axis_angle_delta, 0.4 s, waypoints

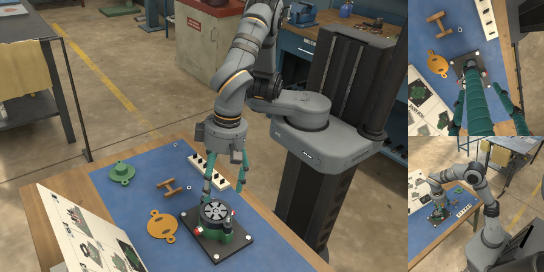R 490 90 979, 8 3 -100, -92 -38 -8, 93. Base. Camera 863 566 1580, -46 -67 -59, -83 55 2

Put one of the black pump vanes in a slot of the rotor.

position: -5.1 -5.9 -0.4; rotation: -0.07 -0.21 0.98 37.3
base: 0.0 0.0 0.0
